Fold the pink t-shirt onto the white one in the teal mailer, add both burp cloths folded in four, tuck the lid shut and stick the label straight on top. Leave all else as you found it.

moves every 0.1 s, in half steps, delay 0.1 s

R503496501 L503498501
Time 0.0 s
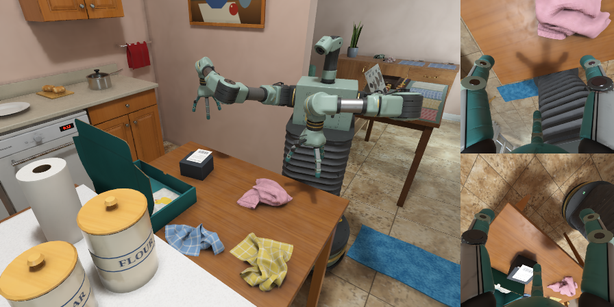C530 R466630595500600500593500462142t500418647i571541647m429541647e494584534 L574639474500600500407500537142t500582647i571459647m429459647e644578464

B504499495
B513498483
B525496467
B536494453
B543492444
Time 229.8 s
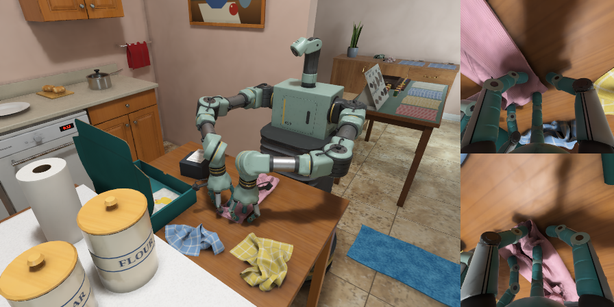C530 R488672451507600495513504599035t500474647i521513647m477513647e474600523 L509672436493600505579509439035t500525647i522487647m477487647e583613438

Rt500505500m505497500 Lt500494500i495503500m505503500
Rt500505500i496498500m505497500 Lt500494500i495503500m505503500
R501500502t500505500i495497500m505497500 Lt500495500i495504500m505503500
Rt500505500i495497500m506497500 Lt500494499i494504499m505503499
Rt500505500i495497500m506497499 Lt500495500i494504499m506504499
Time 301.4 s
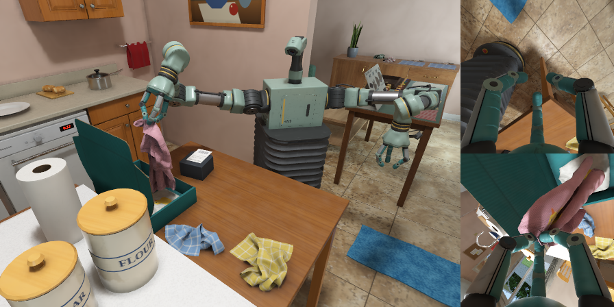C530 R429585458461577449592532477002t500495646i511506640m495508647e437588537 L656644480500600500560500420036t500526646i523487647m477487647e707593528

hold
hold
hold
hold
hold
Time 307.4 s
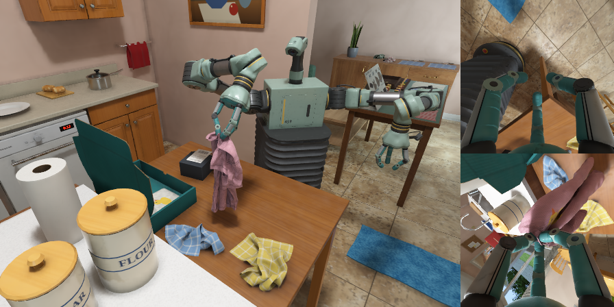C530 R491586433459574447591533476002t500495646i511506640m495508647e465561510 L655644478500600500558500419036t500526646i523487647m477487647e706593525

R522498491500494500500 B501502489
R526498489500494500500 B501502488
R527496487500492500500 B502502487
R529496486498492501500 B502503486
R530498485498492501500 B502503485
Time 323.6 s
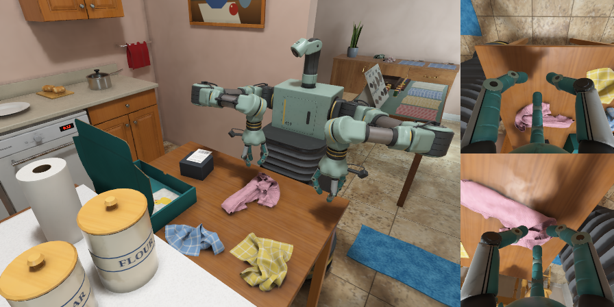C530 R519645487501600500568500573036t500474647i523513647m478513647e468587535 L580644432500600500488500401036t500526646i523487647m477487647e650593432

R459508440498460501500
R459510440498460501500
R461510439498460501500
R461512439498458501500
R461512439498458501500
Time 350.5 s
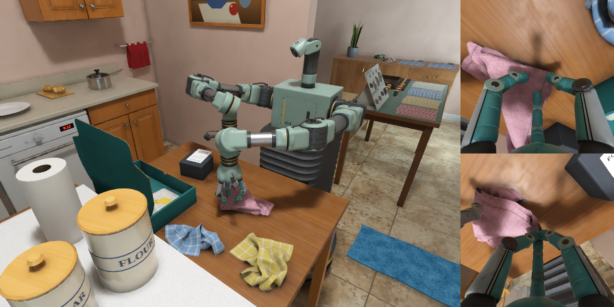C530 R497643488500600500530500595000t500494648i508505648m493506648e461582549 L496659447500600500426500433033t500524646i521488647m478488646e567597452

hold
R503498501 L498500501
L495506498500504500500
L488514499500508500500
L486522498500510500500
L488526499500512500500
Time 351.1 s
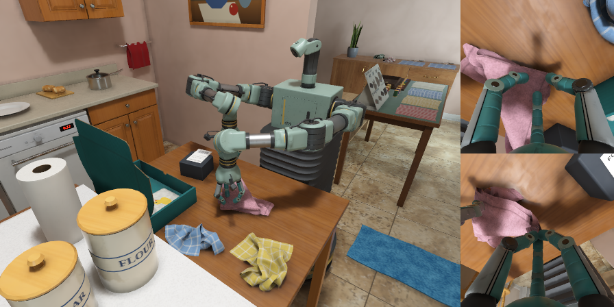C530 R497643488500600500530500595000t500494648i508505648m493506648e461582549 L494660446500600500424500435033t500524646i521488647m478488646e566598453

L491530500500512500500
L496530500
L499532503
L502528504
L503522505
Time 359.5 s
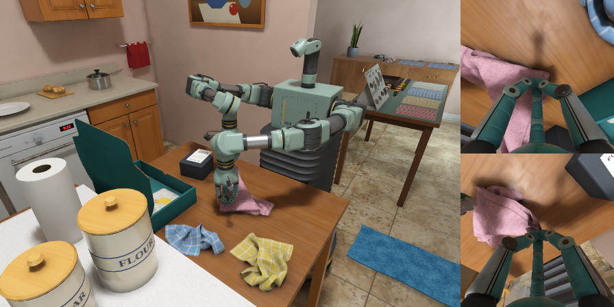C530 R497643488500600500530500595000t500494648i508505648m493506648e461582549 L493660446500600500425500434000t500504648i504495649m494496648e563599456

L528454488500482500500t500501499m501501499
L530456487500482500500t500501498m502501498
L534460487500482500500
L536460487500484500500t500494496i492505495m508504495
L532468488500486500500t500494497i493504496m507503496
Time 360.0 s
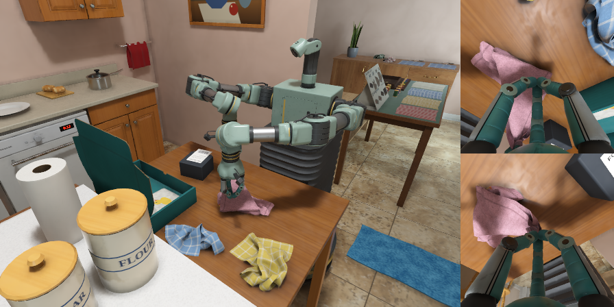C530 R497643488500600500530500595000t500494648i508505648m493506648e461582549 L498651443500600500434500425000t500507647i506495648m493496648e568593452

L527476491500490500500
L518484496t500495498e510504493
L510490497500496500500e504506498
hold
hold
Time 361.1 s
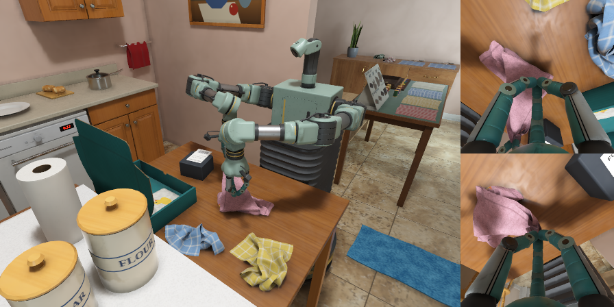C530 R497643488500600500530500595000t500494648i508505648m493506648e461582549 L501649442500600500443500418003t500510646i508494647m492495646e571592450

L485530510498466501500
L483532511498466501500
L483532511499466503500t500501500
L485534510501466502500
L487534509501466502500t500499500i500501500m500501500
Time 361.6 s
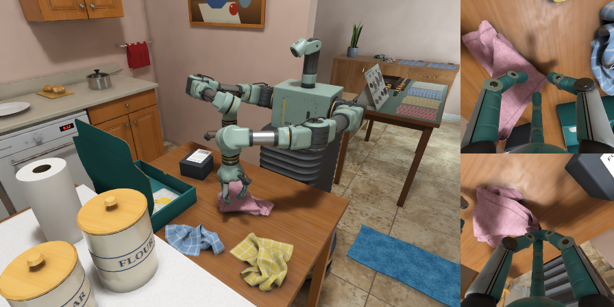C530 R497643488500600500530500595000t500494648i508505648m493506648e461582549 L497656443500600500464500407037t500527646i523486647m477486646e567597452

L487536509500470500500
L488534508500476500500
L492530506500482500500
L496524506500488500500
L500512504498492501500
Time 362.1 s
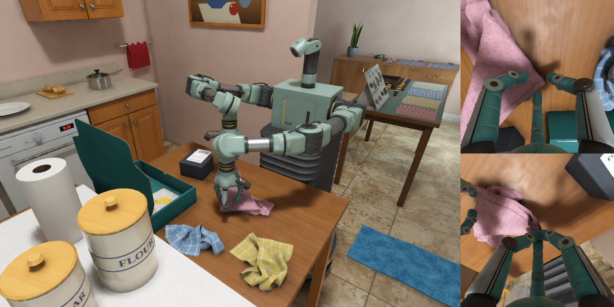C530 R497643488500600500530500595000t500494648i508505648m493506648e461582549 L494663445500600500483500401036t500526646i523487647m477487646e564602455

L502504504
hold
hold
hold
L504502500
L504506500
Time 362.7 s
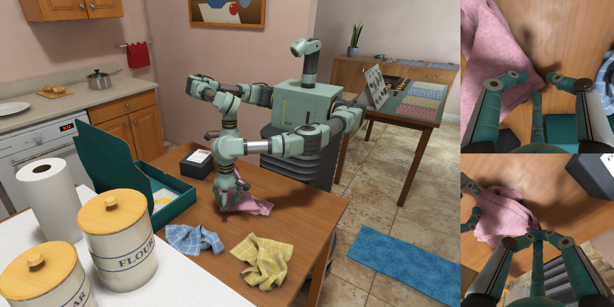C530 R497643488500600500530500595000t500494648i508505648m493506648e461582549 L493665445500600499487499401036t500526646i523487647m477487646e563604455

L506514499
L506520499
L509522500
L509522500
L507518501
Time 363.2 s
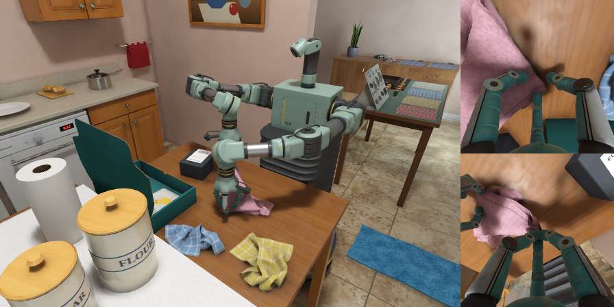C530 R497643488500600500530500595000t500494648i508505648m493506648e461582549 L494669445500600499487499401036t500526646i523487647m477487646e564606455

L506516499
hold
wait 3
L504500503i499500500
Lt500496500i496503500m504502500
hold
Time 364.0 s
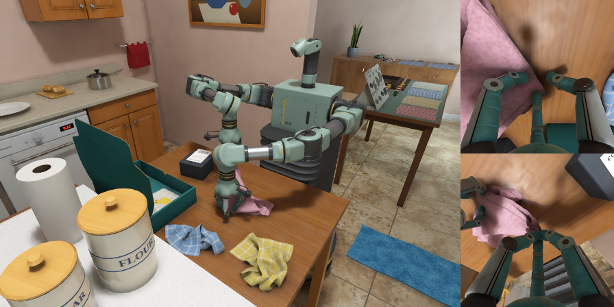C530 R497643488500600500530500595000t500494648i508505648m493506648e461582549 L494672445500600499487499401036t500526646i522487647m477487646e564608454

Lt500496500i496502500m504502500
Lt500496500i496502500m504502500
Lt500496500i496502500m504502500
Lt500496500i496502500m504502500
Lt500496500i496502500m504502500
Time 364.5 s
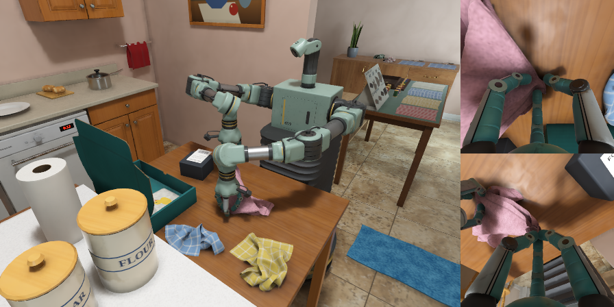C530 R497643488500600500530500595000t500494648i508505648m493506648e461582549 L494672445500600499487499401023t500520646i517491647m482490647e564608454

Lt500496500i496502500m504502500
Lt500496500i496502500m504502500
Lt500496500i495502500m504503500
Lt500496500i495502500m504503500
Lt500496500i495502500m505503500
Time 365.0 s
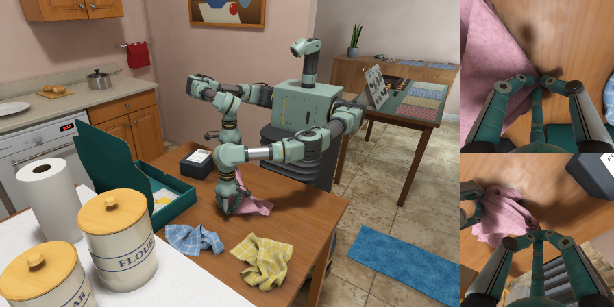C530 R497643488500600500530500595000t500494648i508505648m493506648e461582549 L494672445500600499487499401011t500514646i512494647m488493647e564608454

Lt500496500i495503500m505503500
Lt500495500i495503499m505503499
Lt500495500i494503499m506503499
Lt500495500i493503499m507503499
Lt500494500i493503499m503501499
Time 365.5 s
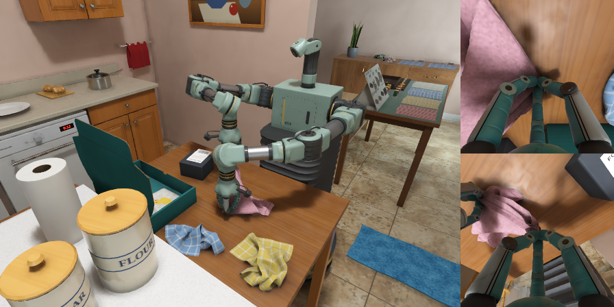C530 R497643488500600500530500595000t500494648i508505648m493506648e461582549 L494672445500600499487499401002t500508647i508496648m491495648e564608454

Lt500493499i496501498
Lt500491495i487507492m514507492
Lt500480487i473516479m529516480
Lt500472478i462522464m539522465
Lt500469476i460523460m541523461
hold
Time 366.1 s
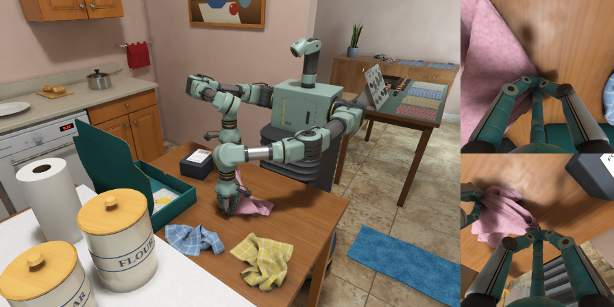C530 R497643488500600500530500595000t500494648i508505648m493506648e461582549 L494672445500600499487499401000t500504647i507497648m492497648e564608454

Lm540522462
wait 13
L503490501
L504480500
L504464500
L506454499
L508446498
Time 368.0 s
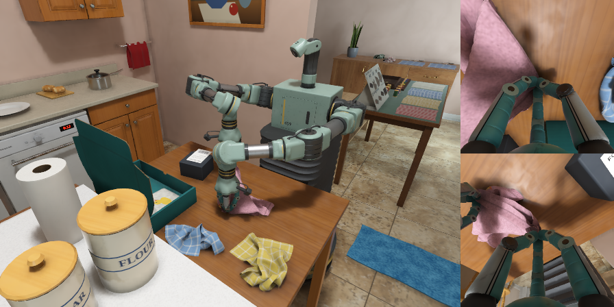C530 R497643488500600500530500595000t500494648i508505648m493506648e461582549 L494669445500600499487499401000t500505647i507497648m492497648e564606454

L513444498
L520446495
L525450492
L532454488
L534458487
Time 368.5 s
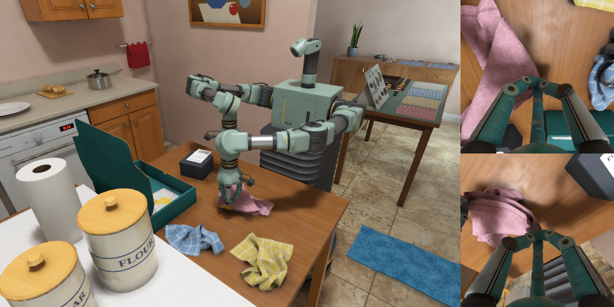C530 R497643488500600500530500595000t500494648i508505648m493506648e461582549 L497658444500600499487499401000t500504647i507497648m492497648e567600452

L534466487
L529474490502500499500
hold
L511490499
hold
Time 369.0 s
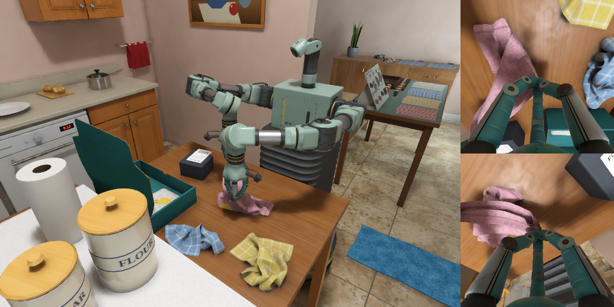C530 R497643488500600500530500595000t500494648i508505648m493506648e461582549 L502653441500600500487500401000t500504647i507497648m492497648e572595448

hold
hold
hold
hold
L503498501
hold
Lt500470477
Li460522460
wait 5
R499490494499500503500 L513484498497494504500
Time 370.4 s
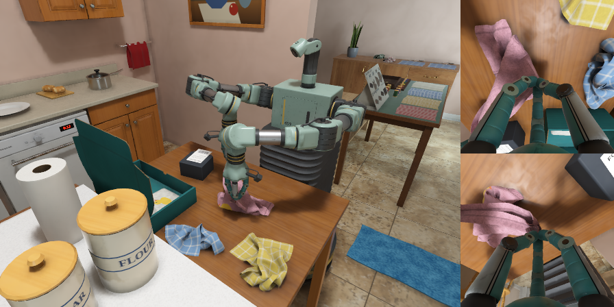C530 R497643488500600500530500595000t500494648i508505648m493506648e461582549 L502653441500600500487500401000t500504647i507497649m492497648e572595448

R496482484496500504500 L523470497496488504500
R490470471492498506500 L540448495493478508500
R488460463490498507500 L552434496493470508500e558476469
R487450462489496510500 L560424499492466511500
R489446465489496510500 L561420501490464512500
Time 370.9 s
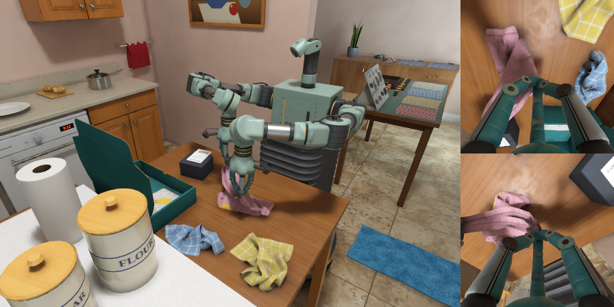C530 R495638483497600496529505596000t500494648i508505648m493506648e463580548 L508645440496600496499496400000t500504647i507497649m492497648e579592444

R492442475487496511500 L558418504490464512500
R496440484487496511500 L555418508490464512500
R502436495487494511500 L554418513490466512500
R504432500487494511500 L554416518491470513500
R509428504487492511500 L554414522491472513500
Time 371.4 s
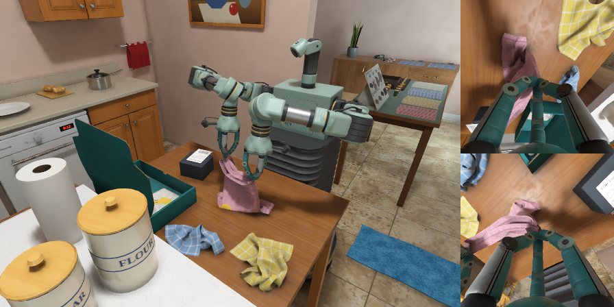C530 R493627479490599488525515596000t500494648i508505648m493506648e466573548 L519629441490599487525490404000t500504647i507497649m492497648e592584439

R513424507487492511500 L554416527491474513500
R516422510488492513500 L552418532493474513500
R519422511490492512500 L549418536494476514500
R519422511490492512500 L548420538494476514500
R521424512489492510500 L550422542492474515500
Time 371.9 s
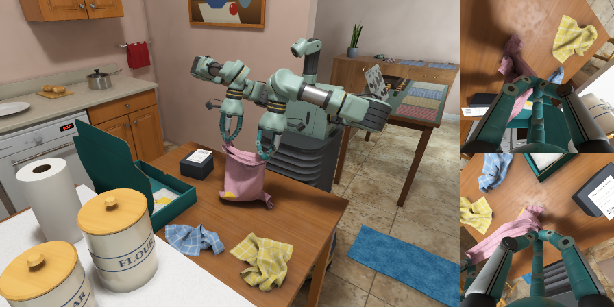C530 R495612480483596479518524595000t500494648i508505648m493506648e469563552 L529612446483596479543488411000t500503646i507497649m492497648e603574438

R524426517487494511500 L552424546492474515500
R527428522489494510500 L551426548494474514500
R530430534489496510500 L551428553494476514500
R536434545491496509500 L551432557496478513500
R542438557491498509500 L550438560496480513500
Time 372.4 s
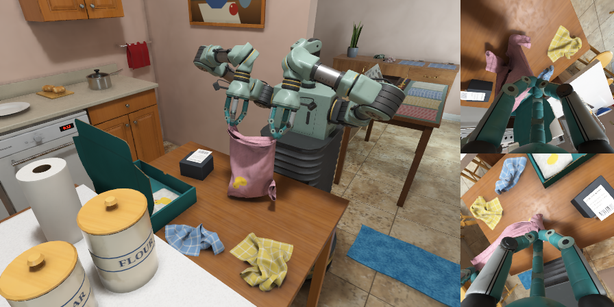C530 R500597483478593471512533594000t500494648i508505648m493506648e473554556 L539597455477593470560490421000t500503646i507497649m493497648e610565441

R546442564491498509500 L548442561496480515500
R548446570491498509500 L547446562496480513500
R549450572493498508500 L544450561497480513500
R543458563494498505500 L536460554498484510500
R534468550496498504500 L528470542497488508500
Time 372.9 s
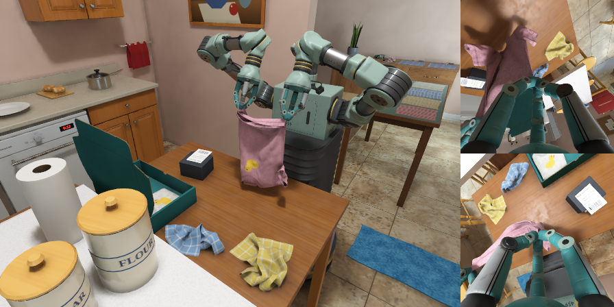C530 R509586496472589465508539592000t500494648i508505648m493506648e476546565 L548586467472589464571494430000t500503646i507497649m493497648e614556445

R521480529 L518482527
hold
R504496504
hold
hold
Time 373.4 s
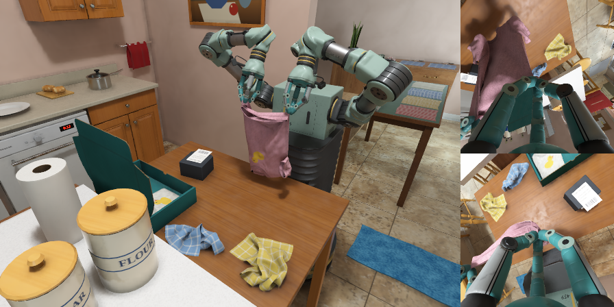C530 R512583501471588463507540591000t500494648i508505648m493506648e478543568 L551583471472588462574495433000t500503646i507497649m493497648e615553447

hold
hold
hold
hold
L501498502
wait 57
R506500508 L506500508
R510504515 L513504513503498501500
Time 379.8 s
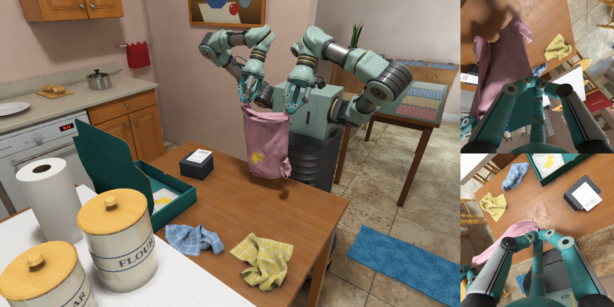C530 R512583501471588463507540591000t500494648i508505648m493506648e478543568 L551583471472588462574495433000t500503646i507497649m493497648e615553447

R518508527502500499500 L521508523504498500500
R521512534503500496500 L528512529504496500500
R524514539 L530514532504496498500
R524516539503500496500 L530516534505496497500e487512493
R525516541505500497500 L531516536
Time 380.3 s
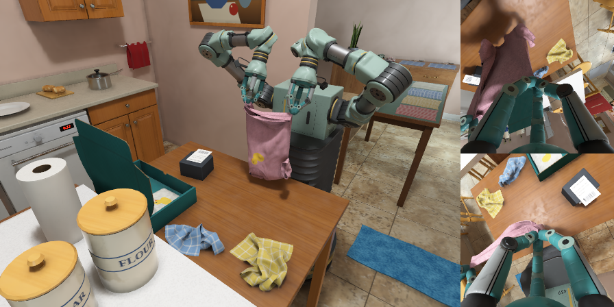C530 R516585506473589464508539592000t500494648i508505648m493506648e478543569 L555585476472589464575497434000t500503646i507497649m493497648e615553447

R525516541505500497500 L531516536505498497500
R525516541505500497500 L533516535505498497500e500500500
R524514539 L532516533505496497500
R521512534504500498500 L529512530
R518510527 L523510524
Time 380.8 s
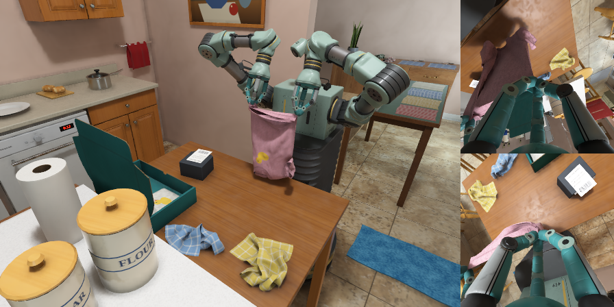C530 R521589514474591467508537593000t500494648i508505648m493506648e477544570 L562589483475591467577498436000t500503646i507497649m493497648e613554447

R511506517 L514506515502498499500
R506502508502500499500
L504498503502500499500
hold
hold
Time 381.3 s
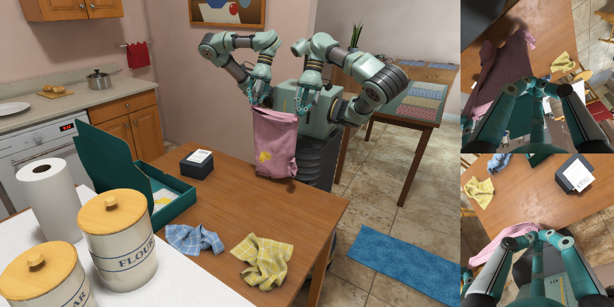C530 R522590517475591468509535593000t500494648i508505648m493506648e477544570 L564590485475591467577498437000t500503646i507497649m493497648e612554447

hold
hold
hold
R499508498501500497500 L499508498502500499500
R496520496503500496500 L495520494504500498500
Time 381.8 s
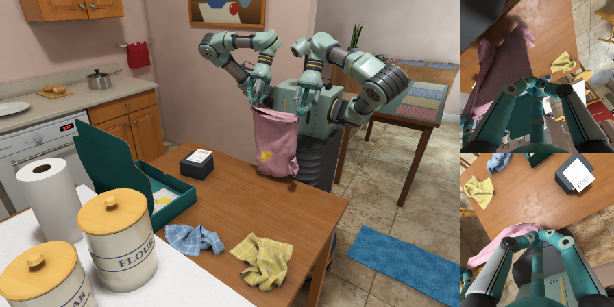C530 R523590517475591468509535593000t500494648i508505648m493506648e477544570 L564590485476591468577498436000t500503646i507497649m493497648e612554447

R491536487506500495500 L489538487507500496500
R486548480508500494500 L486550480508500494500
R483556475508500494500 L483556475508500494500
R479558472508500494500 L479558472508500494500
R479556471508500494500 L479556472508500494500
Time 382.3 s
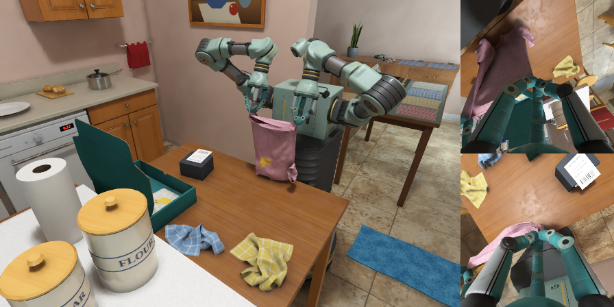C530 R520599513479594472510530595000t500494648i508505648m493506648e473549566 L561599482479594472577499436000t500503646i507497649m493497648e610561443

R477554471508500494500 L479554471508500494500
R475552468506500495500 L478554469506500495500
R474552466506500495500 L476552465506500495500
R473552464506500495500 L474552466507500496500
R474552466506500495500 L473550464509500496500
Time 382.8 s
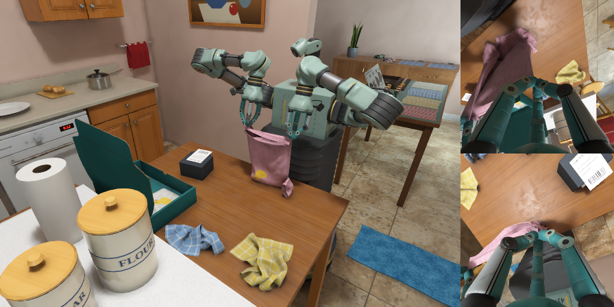C530 R515611507483596478511525596000t500494648i508505648m493506648e469557561 L556611475483596477577498436000t500503646i507497649m493497648e609571438

R474552466507500496500 L473550464507500496500
R474550466507500496500 L473550464506500495500
R473550464506500495500 L473550464506500495500
R473550464506500495500 L473552464506500495500
R472550462504500496500 L473550464504500496500
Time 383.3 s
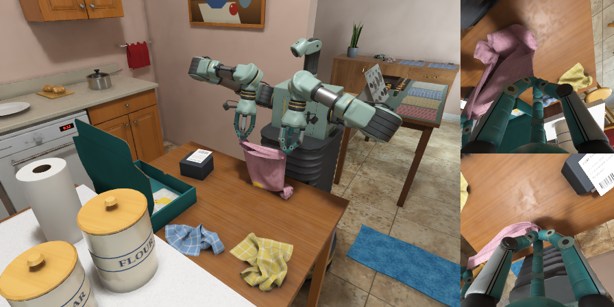C530 R509622499487598483512519597000t500494648i508505648m493506648e465565557 L550622468487598483577499436000t500503646i507497649m493497648e609581434

R472550462505500497500 L473550464505500497500
R472550462505500497500 L473550464505500497500
R472550462504500496500 L472548462505500497500
R472548462504500496500 L472548462504500496500
R472548462506500495500 L472548462506500495500
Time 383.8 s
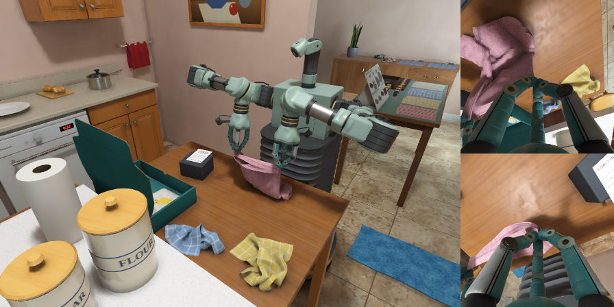C530 R503633491490599487513514598000t500494648i508505648m493506648e463573553 L544632460490599487577499436000t500503646i507497649m493497648e609589432

R472546462 L472548462506500495500
R472546462506500495500 L471546461505500497500
R471546461504500496500 L470546459505500497500
R469546460504500496500 L470544459505500497500
R469546460505500497500 L470546459504500496500
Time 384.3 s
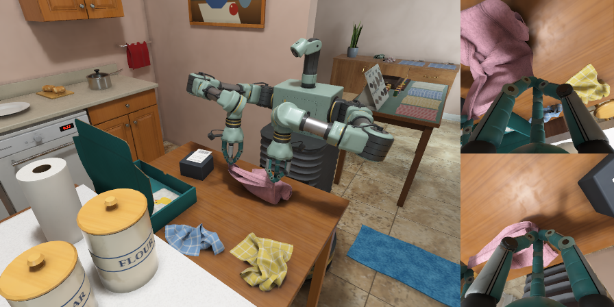C530 R497643483494599491513510599000t500494648i508505648m493506648e462580548 L538643452493599491577500436000t500503646i507497649m493497648e607595432

R469544460505500497500 L470544459504500496500
R469544460505500497500 L469544460
R469544460 L469542460504500498500
R470542459503500496500 L469542460504500498500
R468542458503500496500 L470542457505500497500
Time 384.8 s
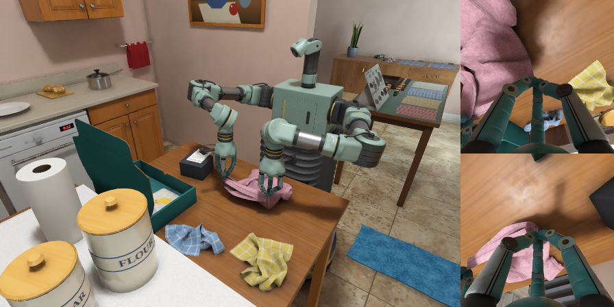C530 R490652475496600495513506599000t500494648i508505648m493506648e463586542 L531652443496600495577500436000t500503646i507497649m493497648e603601432

R468540458504500496500 L468540458504500496500
R467540456 L467540456
R467538456504500498500 L467538456504500498500
R466536454504500498500 L466536454504500498500
R466534454 L468534454
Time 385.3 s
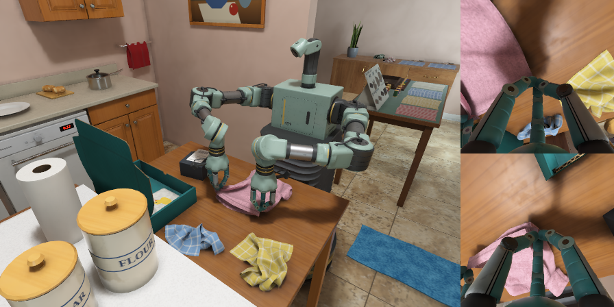C530 R483661466499600498513502599000t500494648i508505648m493506648e466593536 L524661434499600498577500436000t500503646i507497649m493497648e596605434

R466530454502500499500 L466532454502500499500
R471526461 L471526461
R476518470 L478518469500500500500
R487510482500500500500 L487510482
hold
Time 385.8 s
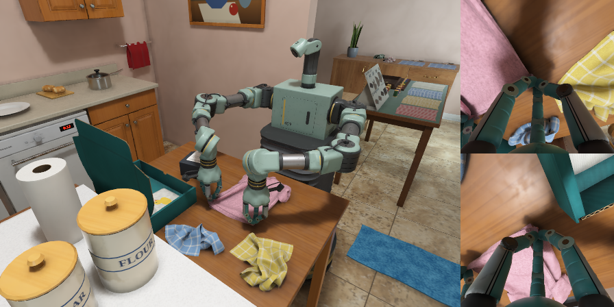C530 R477667457500600500513500599000t500494648i508505648m493506648e471598528 L518667425500600500577500436000t500503646i507497649m493497648e588608437

hold
hold
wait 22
R504494500500498500500
R508492498500494500500 L501498502
R515488495500490500500 L501500502
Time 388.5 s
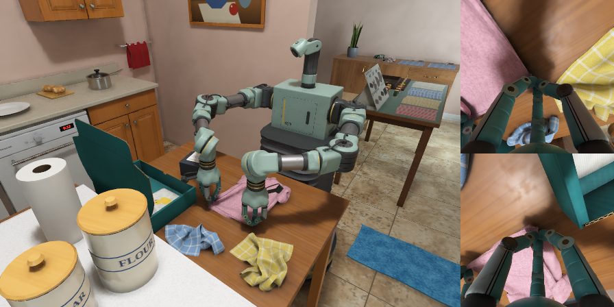C530 R476667456500600500513500599000t500494648i508505648m493506648e472598527 L517668425500600500577500436000t500503646i507496649m493497648e587608438

R521488492500486500500 L501502502
R524490490500484500500 L503504501
R527494487500484500500
R527500487500484500500 L503502501
R527502487500486500500
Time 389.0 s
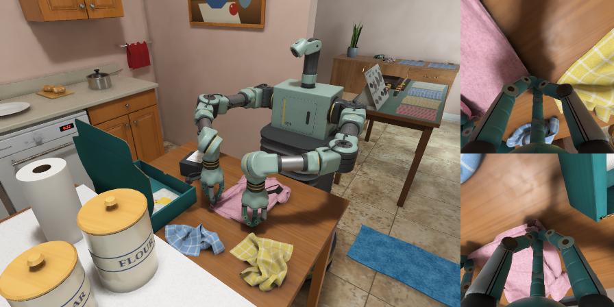C530 R480666454500600500503500600000t500495648i508505648m493506648e474597525 L517669425500600500577500436000t500503646i507496649m493497648e587609438

R525508487500486500500 L502500504
R523510488500488500500
R520510490500490500500
R514508493500492500500
R510504497 L503498501
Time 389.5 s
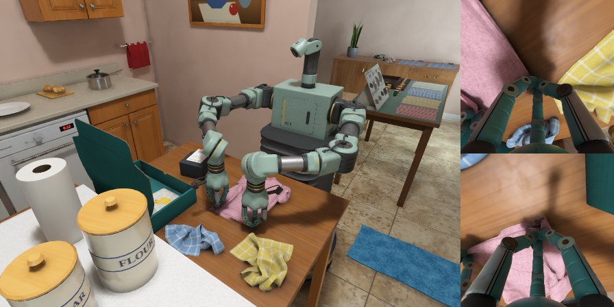C530 R485668451500600500494500600000t500495648i508505648m493506648e477598521 L517669425500600500577500436000t500503646i507496649m493497648e587609438

hold
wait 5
R500496504
hold
hold
hold
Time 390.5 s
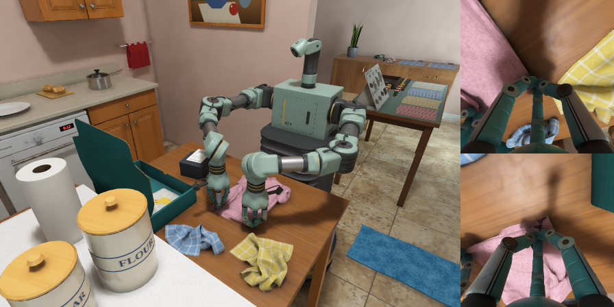C530 R485669451500600500492500600000t500495648i508505648m493506648e478599520 L517669424500600500577500436000t500503646i507496649m493497648e587609438

R501498502t500532476i463478463m537477464
Rt500522484i472483475m527483476
Rt500500495i494496492m505495492
Rt500484499i511505498m489505499
Rt500481500i513507499m486507500
Rt500482501i515509501m485508501
Rt500493501i507504501m492504501
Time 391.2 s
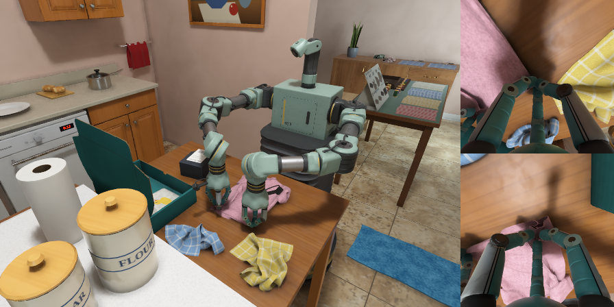C530 R485669451500600500492500600018t500482646i514508646m486508646e478599520 L517669424500600500577500436000t500503646i507496649m493497648e587609438

Rt500499500m498501500
Rt500502500
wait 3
R503496501
R509496496
R516494487
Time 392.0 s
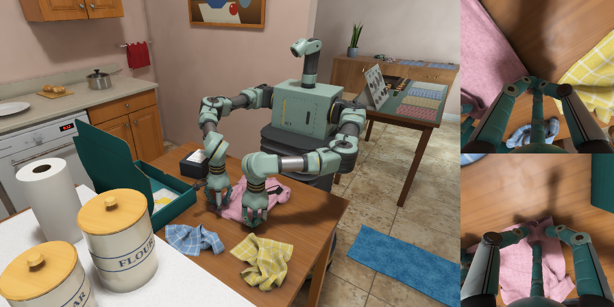C530 R485669450500600500492500600033t500476647i521512646m479512646e478599520 L517669425500600500577500436000t500503646i507496649m493497648e587609438

R521476487
R521458494
R521444510500504500500
R518444527500506500500
R518454545500508500500
